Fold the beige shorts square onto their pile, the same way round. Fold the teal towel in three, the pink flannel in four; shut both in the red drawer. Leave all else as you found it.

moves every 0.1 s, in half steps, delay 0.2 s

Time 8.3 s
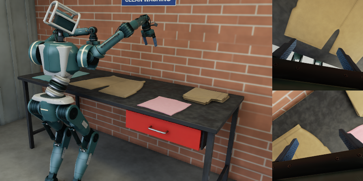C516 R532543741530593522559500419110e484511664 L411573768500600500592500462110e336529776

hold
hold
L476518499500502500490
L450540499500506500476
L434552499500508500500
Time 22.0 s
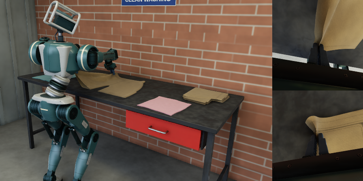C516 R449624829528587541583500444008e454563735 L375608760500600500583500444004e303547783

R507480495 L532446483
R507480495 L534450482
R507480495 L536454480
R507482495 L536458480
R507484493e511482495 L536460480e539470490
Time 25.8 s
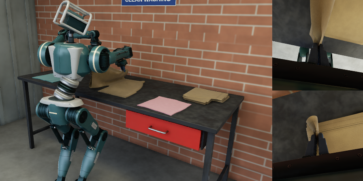C516 R477612809528587541583500444008e483556717 L422579731500600500583500444004e351530763

B493465500
B493467500
B494470500
B494474500
B495477500
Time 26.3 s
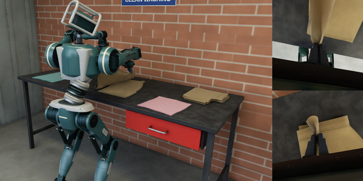C516 R493612798528587541583500444008e500556705 L438579719500600500583500444004e368530752

B496481500
B497486500
B498491500
B499496501
hold
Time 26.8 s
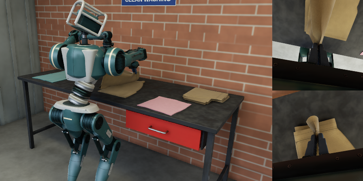C516 R502612792528587542583501444008e510556698 L447579713500600500583500444004e378530745

hold
hold
hold
hold
hold
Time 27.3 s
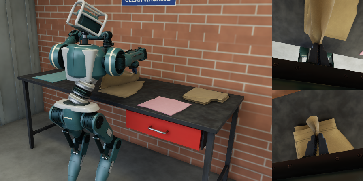C516 R502612792528587542583500444008e510556698 L447579713500600500583500444004e378530745

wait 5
R502504498 L511508493
R504508498 L522518484
R508510499 L528526479
R508510499 L531528477
R506510497 L531530477
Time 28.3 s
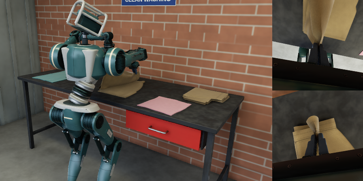C516 R502613791528587542583500444008e511556698 L449581711500600500583500444004e381531744

R506512497 L533534475
R508512497 L533538475
R508514499 L533540475
R506514499 L533542475
R506516497 L533546475
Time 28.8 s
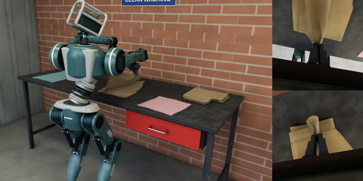C516 R504616791528587542583500444008e512558697 L458590705499600500583500444004e392534742

R506516497 L531548475
R506514499 L531550475
R506514499 L529552477
R506516499 L526552479e534520486
R504516498 L522552480
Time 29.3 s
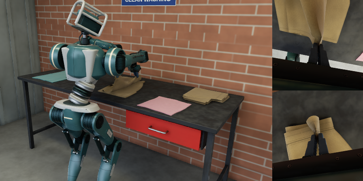C516 R506620790528587541583500444008e513560697 L467603698499600500583500444004e403540739

R504514500 L518552484
R502514500 L514552485
R502514500 L513550487
R502514500 L511548491
R502514500 L507546491
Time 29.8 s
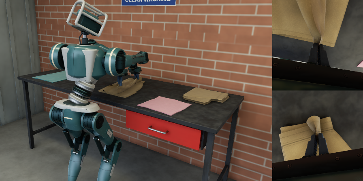C516 R507625790528587541583500444008e513562697 L473617693500600500583500444004e411547736

R500512502 L507542493
R500508502 L505534494
R500504502 L502520496
hold
hold
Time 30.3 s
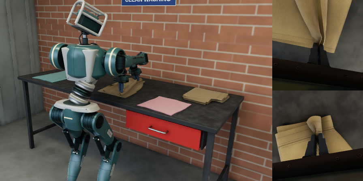C516 R508628790528587541583500444008e513564697 L475629691500600500583500444004e415554734

hold
R498492502 L489480509
R493482505 L478458516
R487476509 L470446521
R485474508 L467442523
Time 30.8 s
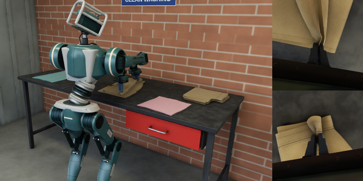C516 R507627790528587541583500444008e512564697 L473627692500600500583500444004e414553734

R487474509 L465438526
R485472508 L461436530
R481472510 L456434531
R481470512 L454432533
R480472514 L452432535
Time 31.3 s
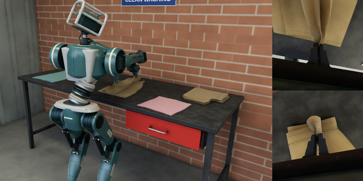C516 R503620793528587542583500444008e510561698 L464610699500600500583500444004e403544741

R476472514 L450432537
R476472514e472480513 L447434538e433466509
R476472515 L447436540e429468506
R476474515 L445438540
R474476515 L445442540
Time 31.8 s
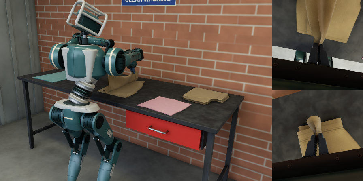C516 R497612796528587541583500444008e504557701 L450592710500600500583500444004e385535745

R474478515 L445448540
R476482515 L445454540
R478486516 L447462538
R478488516 L449468539
R478490514500500498500 L452476535
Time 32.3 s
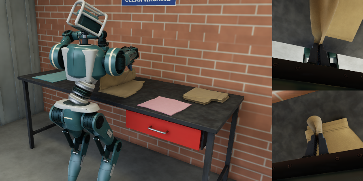C516 R490606800528587541583500444008e495555705 L435577721500600500583500444004e365531746

R481492512 L457482529e451500493
R489494507 L474490517
hold
L502498500
hold
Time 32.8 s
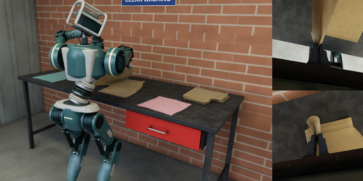C516 R486604803528587541583500444008e485556707 L425572728500600500583499444004e352531745

hold
L500500500
hold
hold
hold
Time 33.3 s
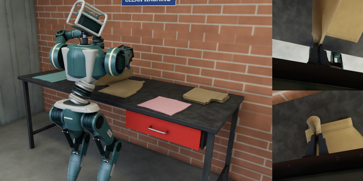C516 R486604803528587541583500444008e485556707 L425572729500600500583500444004e352531745

hold
hold
hold
hold
hold
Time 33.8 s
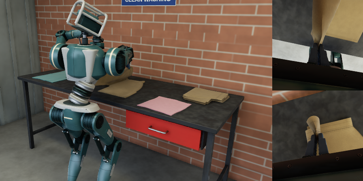C516 R486604803528586541583500444008e485555707 L425572729500600500583500444004e352531745

hold
hold
hold
hold
hold
hold
